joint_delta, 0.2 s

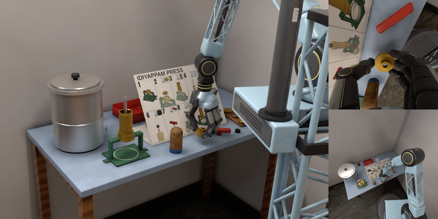R joints -12 46 19 128 -62 16 -134, 483 230 62, 0 -1 -100, -75 -66 1, 51, tips 0 -34 175, 30 26 176, 0 40 179, -30 28 177. Torso joints 561. Camera -955 686 768, 90 -18 -38, -19 -98 3

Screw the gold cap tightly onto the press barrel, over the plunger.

R524470573497555559465485t500515496i500498499m500479495r500496499
